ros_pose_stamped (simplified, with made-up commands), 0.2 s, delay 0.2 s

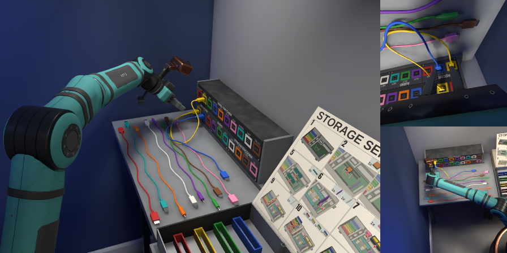R 1003 -61 98, 43 -56 -71, 79 61 0, 29. Camera -97 -401 641, 85 23 -48, 27 -96 2
pose: {position: {x: 1.0035, y: -0.0609, z: 0.0982}, orientation: {x: 0.410, y: 0.828, z: -0.169, w: 0.344}}
gripper: {position: 0.0287}

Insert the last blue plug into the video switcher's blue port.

pose: {position: {x: 0.9886, y: -0.0643, z: 0.1678}, orientation: {x: 0.437, y: 0.814, z: -0.181, w: 0.337}}
